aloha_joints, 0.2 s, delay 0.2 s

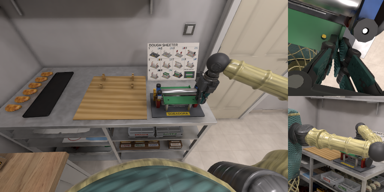R joints 114 96 73 133 -87 -97 55, 457 -481 1000, 0 0 -100, -30 -95 0, 5. Torso joints 642. Base. Head -19 45. Camera 127 -27 1493, 66 -23 -71, -32 -95 0
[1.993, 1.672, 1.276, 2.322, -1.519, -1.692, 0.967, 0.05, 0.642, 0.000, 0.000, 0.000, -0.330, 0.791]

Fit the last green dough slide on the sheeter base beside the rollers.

[1.983, 1.667, 1.260, 2.312, -1.534, -1.669, 0.960, 0.00, 0.642, 0.000, 0.000, 0.000, -0.330, 0.791]
